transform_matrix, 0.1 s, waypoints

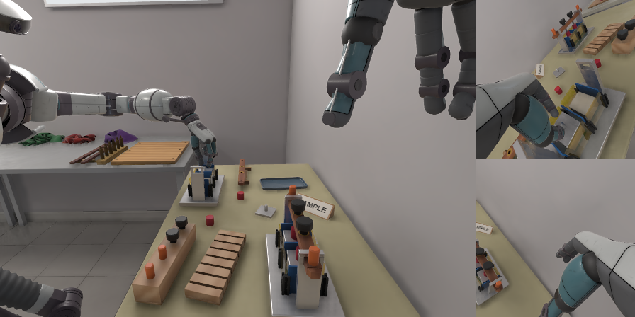R 680 -611 430, 0 0 -100, 100 0 0, 119, tips 21 -14 152, 30 130 154, 6 130 155. L 677 175 114, 2 -2 -100, -57 82 -3, 9, tips 21 -37 153, 24 -79 155, 9 -54 90. Base. Camera 446 -784 461, 35 88 -32, 93 -37 -2
right matrix: 0.000 1.000 -0.001 0.680 1.000 0.000 -0.001 -0.611 -0.001 -0.001 -1.000 0.430; gripper: 0.119; thumb: 0.021 -0.014 0.152; index: 0.030 0.130 0.154; middle: 0.006 0.130 0.155
left matrix: -0.825 -0.565 0.020 0.677 -0.566 0.824 -0.024 0.175 -0.003 -0.031 -1.000 0.114; gripper: 0.009; thumb: 0.021 -0.037 0.153; index: 0.024 -0.079 0.155; middle: 0.009 -0.054 0.090
base: 0.000 0.000 0.000

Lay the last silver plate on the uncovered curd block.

right matrix: -0.001 1.000 0.000 0.679 1.000 0.001 0.000 -0.611 0.000 0.000 -1.000 0.431
left matrix: -0.820 -0.572 0.019 0.681 -0.572 0.820 -0.022 0.167 -0.002 -0.029 -1.000 0.136; gripper: 0.010; index: 0.024 -0.078 0.155
